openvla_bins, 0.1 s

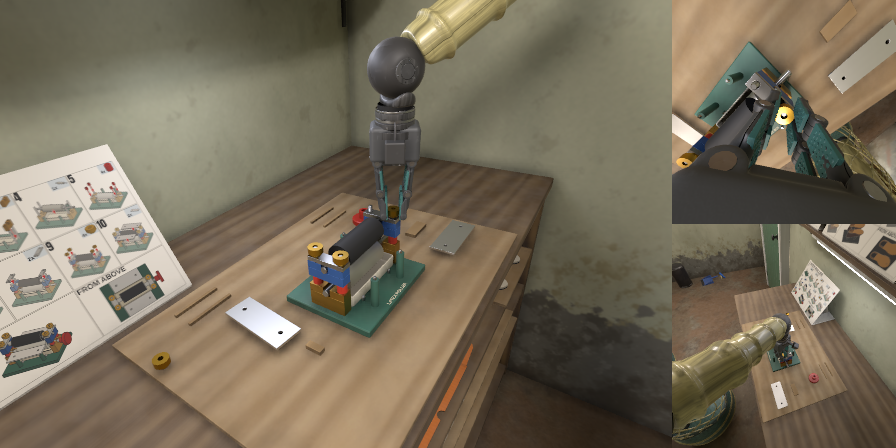R 103 -34 708, 5 87 48, 99 0 -12, 20. Base. Camera 464, -5 -87 -48

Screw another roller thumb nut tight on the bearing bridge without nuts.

128 128 128 130 165 149 23 128 128 128
